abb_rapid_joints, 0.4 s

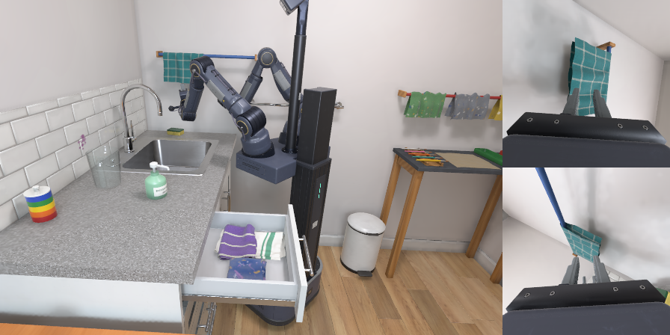R joints -61 55 -23 116 42 -92 -129, 515 35 1222, 91 -2 41, 37 -42 -83, 26. L joints 0 47 -11 97 -36 -87 -68, 657 166 1221, 76 -39 52, -36 41 84, 26. Torso joints 593. Base. Camera -816 1123 1451, 63 -67 -39, -72 -69 3
T_ROB_R: MoveAbsJ [-60.6,54.7,-22.9,115.8,42.4,-92.3,-129.5], vmax, fine, tool0;
T_ROB_R: g_MoveTo 26.3;
T_ROB_L: MoveAbsJ [0.4,46.8,-10.8,97.2,-36.2,-87.1,-68.4], vmax, fine, tool0;
T_ROB_L: g_MoveTo 26.1;
Set_torso [592.9];
Set_base [0.0,0.0,0.0];

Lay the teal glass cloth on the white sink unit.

T_ROB_R: MoveAbsJ [-55.5,63.5,-28.2,107.3,35.0,-93.3,-127.9], vmax, fine, tool0;
T_ROB_L: MoveAbsJ [4.2,59.2,-7.6,79.9,-33.0,-90.3,-64.6], vmax, fine, tool0;
